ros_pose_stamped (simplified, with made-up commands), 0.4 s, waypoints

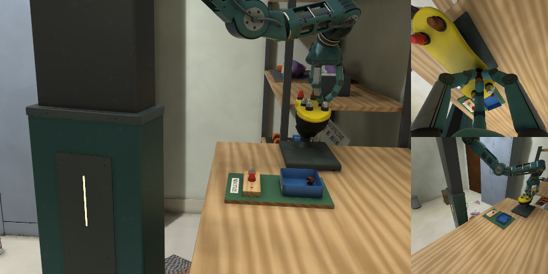R 426 -397 1012, 4 -4 -100, -77 -64 0, 11, tips 0 -15 152, 11 7 152, -12 7 152. Base. Camera -832 -432 1207, 93 28 -25, 29 -96 1
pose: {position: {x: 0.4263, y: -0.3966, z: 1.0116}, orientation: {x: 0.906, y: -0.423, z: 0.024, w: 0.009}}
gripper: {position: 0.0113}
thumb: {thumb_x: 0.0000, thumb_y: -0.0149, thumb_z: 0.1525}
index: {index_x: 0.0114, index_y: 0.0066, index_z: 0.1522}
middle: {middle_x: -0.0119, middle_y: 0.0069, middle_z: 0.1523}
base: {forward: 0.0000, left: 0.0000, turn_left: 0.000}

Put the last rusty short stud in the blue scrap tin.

pose: {position: {x: 0.4260, y: -0.3966, z: 1.0295}, orientation: {x: 0.871, y: -0.490, z: 0.037, w: 0.011}}
gripper: {position: 0.0000}
thumb: {thumb_x: 0.0000, thumb_y: -0.0041, thumb_z: 0.1476}
index: {index_x: -0.0022, index_y: -0.0012, index_z: 0.1443}
middle: {middle_x: 0.0012, middle_y: -0.0012, middle_z: 0.1451}
base: {forward: -0.0002, left: 0.0000, turn_left: 0.000}
